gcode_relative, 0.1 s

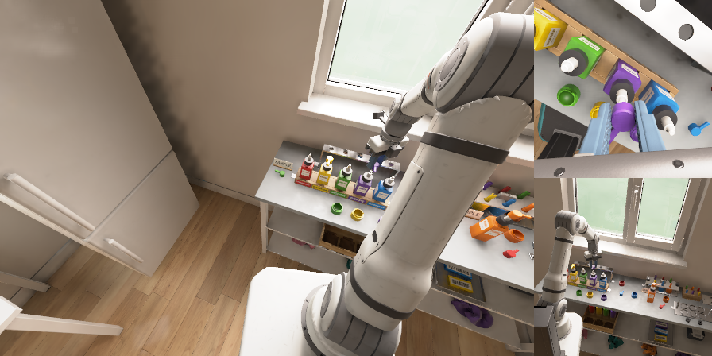R 540 -160 193, 0 -1 -100, 40 -92 1, 23. Base. Camera -2 159 750, 61 7 -79, 12 -99 0

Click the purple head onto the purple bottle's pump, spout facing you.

G91 G1 X-0.5 Y0.3 Z-6.6 A0.0 B0.0 C0.0 S0.0
